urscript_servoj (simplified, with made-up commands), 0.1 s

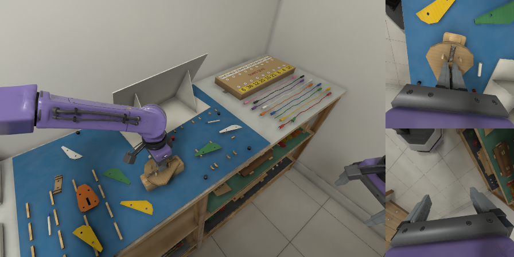R joints 147 103 44 128 39 132 -122, 360 -401 146, 0 0 -100, 97 22 -1, 94. L joints 123 30 46 107 -48 -71 29, 473 134 79, 0 0 -100, 76 64 0, 9. Torso joints 726. Base. Camera 130 5 623, 69 4 -72, 6 -100 0
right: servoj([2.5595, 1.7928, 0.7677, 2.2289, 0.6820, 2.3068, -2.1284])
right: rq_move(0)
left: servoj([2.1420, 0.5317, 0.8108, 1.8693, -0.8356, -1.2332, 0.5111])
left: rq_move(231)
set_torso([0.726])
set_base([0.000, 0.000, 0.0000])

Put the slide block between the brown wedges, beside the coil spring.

right: servoj([2.5593, 1.7930, 0.7695, 2.2290, 0.6815, 2.3087, -2.1299])
left: servoj([2.1377, 0.5342, 0.8246, 1.8687, -0.8324, -1.2494, 0.5220])
left: rq_move(255)
set_base([0.000, 0.000, -0.0001])
